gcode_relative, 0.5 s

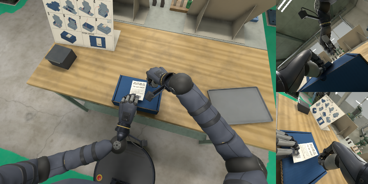R 533 -42 976, 4 6 -100, 70 71 7, 0, tips 15 41 124, 21 51 126, 5 50 125, -12 51 122, -27 53 109. L 454 12 944, 85 1 -52, -52 -1 -85, 0, tips 16 -42 124, 20 -53 125, 4 -51 125, -12 -48 121, -27 -50 109. Base. Camera 254 -60 1527, 37 11 -92, 28 -96 -1

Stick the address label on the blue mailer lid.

T1 G91 G1 X-2.0 Y54.5 Z-22.4 A-0.7 B0.4 C-7.1 S0.0
T2 G91 G1 X-1.2 Y0.4 Z0.5 A0.0 B0.0 C-2.1 S0.0
T2 M100 (thumb) -1.1 0.8 1.1
T2 M100 (ring) 0.7 1.2 -0.1
